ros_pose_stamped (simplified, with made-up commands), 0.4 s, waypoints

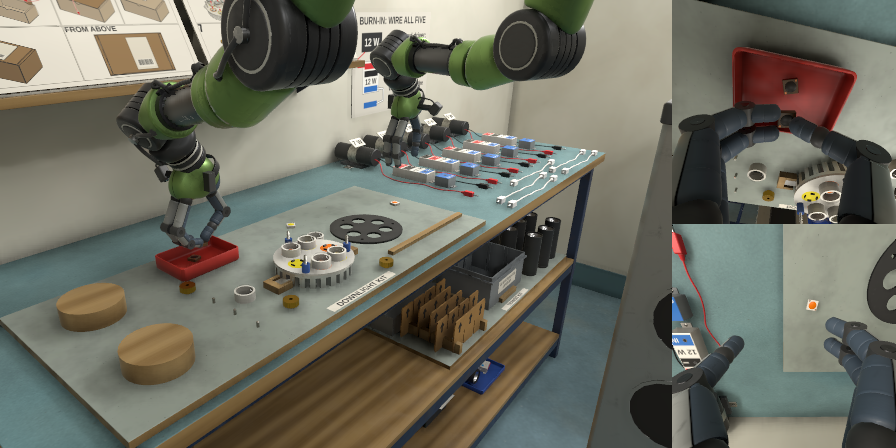R 515 -416 118, 0 0 -100, -9 100 0, 84, tips 0 -51 145, 12 50 147, -12 50 147. L 579 111 55, 0 3 -100, 9 -99 -3, 8, tips 0 14 129, 12 -12 130, -12 -11 130. Base. Camera -129 582 425, 60 -71 -38, -76 -65 0
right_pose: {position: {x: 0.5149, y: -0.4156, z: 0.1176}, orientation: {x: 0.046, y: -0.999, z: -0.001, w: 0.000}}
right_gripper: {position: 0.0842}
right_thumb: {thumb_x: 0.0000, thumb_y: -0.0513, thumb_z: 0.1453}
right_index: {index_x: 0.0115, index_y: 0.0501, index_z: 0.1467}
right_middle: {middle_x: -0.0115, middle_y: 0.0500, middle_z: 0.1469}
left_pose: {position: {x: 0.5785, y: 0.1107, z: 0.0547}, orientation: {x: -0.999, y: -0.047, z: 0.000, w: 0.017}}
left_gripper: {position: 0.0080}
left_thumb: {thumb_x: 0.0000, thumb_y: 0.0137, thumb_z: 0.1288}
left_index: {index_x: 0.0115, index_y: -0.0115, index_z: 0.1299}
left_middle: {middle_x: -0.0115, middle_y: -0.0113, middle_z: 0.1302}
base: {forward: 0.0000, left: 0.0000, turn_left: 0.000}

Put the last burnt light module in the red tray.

right_pose: {position: {x: 0.5148, y: -0.4158, z: 0.1176}, orientation: {x: 0.047, y: -0.999, z: -0.002, w: 0.000}}
right_gripper: {position: 0.0844}
right_thumb: {thumb_x: 0.0000, thumb_y: -0.0517, thumb_z: 0.1453}
right_index: {index_x: 0.0115, index_y: 0.0500, index_z: 0.1467}
right_middle: {middle_x: -0.0115, middle_y: 0.0510, middle_z: 0.1469}
left_pose: {position: {x: 0.5768, y: 0.1100, z: 0.0245}, orientation: {x: -0.999, y: -0.044, z: 0.001, w: 0.018}}
left_gripper: {position: 0.0000}
left_thumb: {thumb_x: 0.0000, thumb_y: 0.0083, thumb_z: 0.1256}
left_index: {index_x: 0.0115, index_y: -0.0077, index_z: 0.1279}
left_middle: {middle_x: -0.0115, middle_y: -0.0068, middle_z: 0.1278}
base: {forward: 0.0001, left: 0.0001, turn_left: 0.000}
